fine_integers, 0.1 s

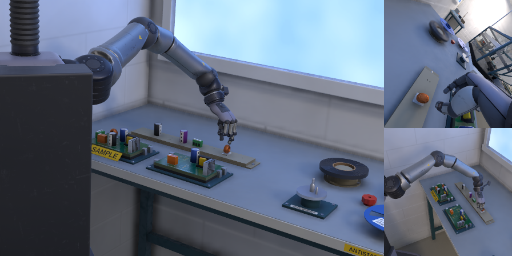R 258 -628 74, 0 0 -100, -94 -33 0, 12, tips 13 21 104, 13 56 105, 5 36 62, -8 34 55. Base. Camera -1438 174 715, 88 -36 -31, -36 -93 6
25818,-62782,7354,-25568,18176,-4,1207,1288,2126,10419,1315,5566,10529,518,3619,6202,-833,3372,5477,0,0,0

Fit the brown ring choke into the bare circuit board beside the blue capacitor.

27784,-64421,6842,-27285,15696,-57,1208,1287,2026,10419,1315,5766,10529,516,3674,6219,-844,3375,5554,-1,-8,5
